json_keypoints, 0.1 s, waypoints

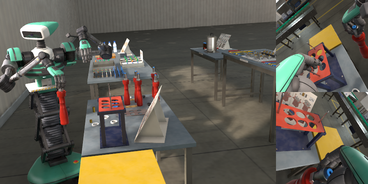R 532 -17 357, 1 -1 -100, 90 43 0, 20, tips 16 29 124, 21 64 126, 4 64 126, -12 57 122, -28 59 109. L 402 204 485, -1 0 -100, -97 25 1, 96, tips 15 12 123, 21 -106 124, 4 -106 125, -13 -107 122, -28 -104 102. Base. Camera 2292 -457 799, -83 48 -28, 51 86 -5
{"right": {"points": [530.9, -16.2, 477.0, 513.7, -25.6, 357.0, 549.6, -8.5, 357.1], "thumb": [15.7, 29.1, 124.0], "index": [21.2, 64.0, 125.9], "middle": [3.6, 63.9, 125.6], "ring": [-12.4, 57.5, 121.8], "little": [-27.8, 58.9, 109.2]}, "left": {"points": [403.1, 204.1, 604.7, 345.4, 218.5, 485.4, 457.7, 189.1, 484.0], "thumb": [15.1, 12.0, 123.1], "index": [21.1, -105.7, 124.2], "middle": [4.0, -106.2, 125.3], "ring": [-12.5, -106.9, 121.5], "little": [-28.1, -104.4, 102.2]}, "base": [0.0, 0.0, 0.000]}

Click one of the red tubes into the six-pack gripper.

{"right": {"points": [527.4, -17.6, 480.3, 516.5, -23.4, 360.3, 539.3, -12.6, 360.4], "thumb": [16.7, 52.2, 116.0], "index": [20.7, 49.0, 120.5], "middle": [4.7, 56.1, 122.3], "ring": [-12.4, 57.9, 121.8], "little": [-27.7, 58.8, 109.3]}, "left": {"points": [398.1, 202.7, 606.0, 341.1, 217.7, 486.4, 453.5, 189.2, 485.5]}, "base": [3.9, 2.3, -0.018]}
